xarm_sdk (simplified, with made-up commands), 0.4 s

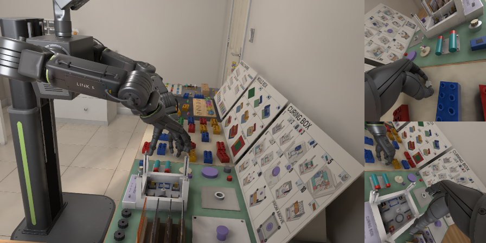R 519 -485 167, 0 0 -100, 87 49 0, 81, tips 13 -10 103, 18 89 104, 3 90 105, -11 90 102, -24 88 86. L 537 -209 12, 0 0 -100, -64 77 0, 13, tips 12 -21 104, 13 -57 105, 6 -37 62, -8 -34 56, -18 -33 50. Base. Camera 545 -1159 515, 1 93 -36, 100 2 8
right.set_servo_cartesian([518.5, -484.9, 166.9, 179.9, 0.0, 119.7])
right.set_gripper_position(850)
right.move_thumb(12.6, -10.4, 103.3)
right.move_index(17.7, 89.0, 104.3)
right.move_middle(3.3, 89.6, 105.3)
right.move_ring(-10.5, 89.9, 102.2)
right.move_little(-23.7, 87.9, 85.7)
left.set_servo_cartesian([536.6, -208.9, 11.6, -179.7, 0.0, -140.3])
left.set_gripper_position(138)
left.move_thumb(12.3, -21.4, 104.2)
left.move_index(12.5, -57.3, 104.9)
left.move_middle(5.5, -37.0, 62.4)
left.move_ring(-8.2, -34.0, 55.6)
left.move_little(-18.2, -32.8, 50.1)
base.move(0.0, 0.0, 0.0)

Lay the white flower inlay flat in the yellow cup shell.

right.set_servo_cartesian([519.0, -485.1, 166.7, 179.9, -0.1, 119.6])
right.move_thumb(12.5, -10.3, 103.3)
left.set_servo_cartesian([537.8, -208.8, 10.7, -179.7, 0.0, -140.3])
left.set_gripper_position(0)
left.move_thumb(12.3, -26.9, 104.5)
left.move_index(12.6, -51.9, 105.0)
left.move_middle(5.5, -37.1, 62.6)
left.move_ring(-8.2, -34.0, 54.8)
left.move_little(-17.9, -32.8, 49.4)
base.move(0.0, -0.1, 0.0)
